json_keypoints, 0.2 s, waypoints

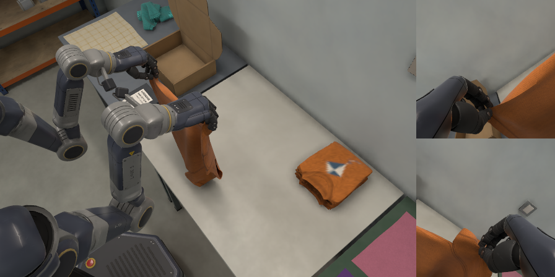R 498 -93 402, 33 0 -94, 94 1 33, 0, tips 17 47 121, 22 57 126, 6 53 125, -13 49 122, -28 51 110. L 496 182 339, 33 0 -95, -95 0 -33, 0, tips 17 -48 121, 22 -59 126, 5 -55 125, -13 -51 122, -27 -53 110. Base. Camera 267 -514 1046, 27 48 -83, 80 -60 -8
{"right": {"points": [457.8, -92.4, 515.2, 488.2, -92.7, 398.6, 507.0, -92.6, 405.3], "thumb": [17.1, 47.3, 121.1], "index": [21.9, 57.5, 126.1], "middle": [5.5, 53.3, 124.8], "ring": [-12.8, 48.7, 121.9], "little": [-27.5, 50.7, 109.6]}, "left": {"points": [457.0, 182.2, 452.1, 486.7, 182.2, 335.4, 505.6, 182.2, 341.9], "thumb": [16.8, -47.7, 121.2], "index": [22.2, -59.3, 126.0], "middle": [5.4, -55.4, 125.1], "ring": [-12.6, -50.6, 121.8], "little": [-27.2, -52.7, 109.5]}, "base": [0.0, 0.0, 0.000]}

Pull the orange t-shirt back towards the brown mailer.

{"right": {"points": [494.9, -85.6, 494.2, 519.8, -85.8, 376.4, 539.0, -85.7, 382.2], "thumb": [21.8, 80.6, 98.9], "index": [19.1, 30.3, 112.5], "middle": [4.9, 42.4, 119.1], "ring": [-12.8, 49.3, 121.9], "little": [-27.4, 50.7, 109.6]}, "left": {"points": [494.5, 188.3, 430.5, 518.0, 188.5, 312.4, 538.1, 188.6, 318.2], "thumb": [21.7, -81.0, 99.0], "index": [19.2, -33.9, 114.0], "middle": [4.8, -43.7, 119.4], "ring": [-12.6, -51.3, 121.8], "little": [-27.5, -53.4, 109.5]}, "base": [0.1, 0.0, 0.000]}
